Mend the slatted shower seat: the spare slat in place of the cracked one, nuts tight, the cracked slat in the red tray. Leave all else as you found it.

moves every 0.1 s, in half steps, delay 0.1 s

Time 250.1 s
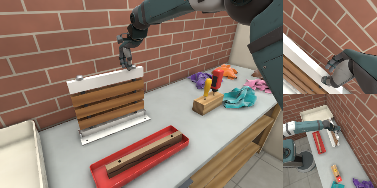C528 R482554420498600504450496586023t516528624i524566625m507566626e545492320

R552498514500510500500
R560500529498512499500
R560502537498512499500m499494498
R546500536500508500500m499492498
R508500523i499494499m500498499
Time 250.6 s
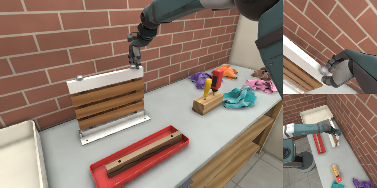C528 R493554425498600503456496590025t515528625i524568626m507566626e549491320

R473500507500496500500i499498500
R447500488500492500500m500501500
R440500471500488500500i500501500
R444500462500488500500
R458500464500492500500t508506499
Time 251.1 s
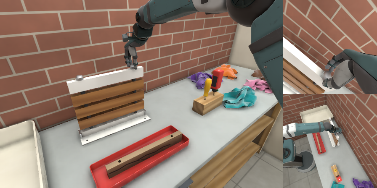C528 R486554423498600503452496587028t511523625i523565626m506565625e546493322

R496500478500498500500
R530498496499504502500t501501500
R554500515500510500500
R562500530500512500500t499499500
R560502537500512500500
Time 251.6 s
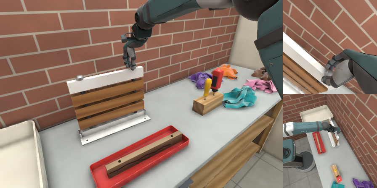C528 R488554421498600504453496588026t516528624i524566626m508572627e547491318

R546500536500510500500m499493498
R525500523i499495499m500498500
R509500511
Rm500501500
hold
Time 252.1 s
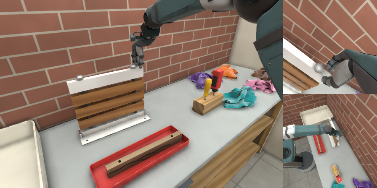C528 R496554427498600504458496591023t515528624i524565625m506565625e550492321

hold
hold
R500472500t500488500i500513500m500513500
R501442496t500481500i500520500m500520500
R511424489t500483500
R525426478500502500500
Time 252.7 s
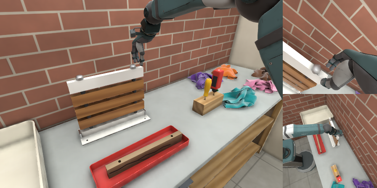C528 R496549427498600504458496591044t515518624i524576626m506577625e550491321

R544442460500504500500
R561462444500506500500
R574478433500508500500
R577484432498508499500
R569488438498508499500
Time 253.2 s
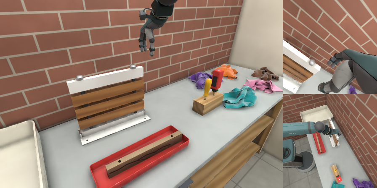C528 R508536416498600504461495592063t515508624i524585625m506586625e558482307

R555492451498506499500
R533496472
hold
hold
hold
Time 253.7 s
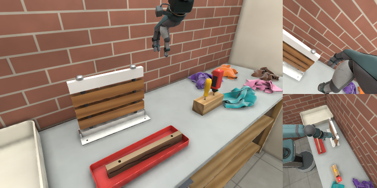C528 R519534406498600504466496594063t515508624i524585625m506586625e564477295

R502500501500500500500
hold
hold
hold
hold
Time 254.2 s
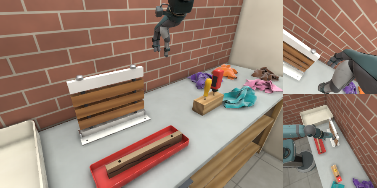C528 R519534406498600504466496594063t515508624i524585625m506586625e564477295

hold
hold
hold
hold
hold
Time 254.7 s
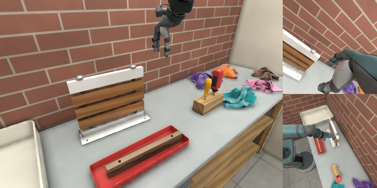C528 R519534406498600504466496594063t515508624i524585625m506586625e564477295

done
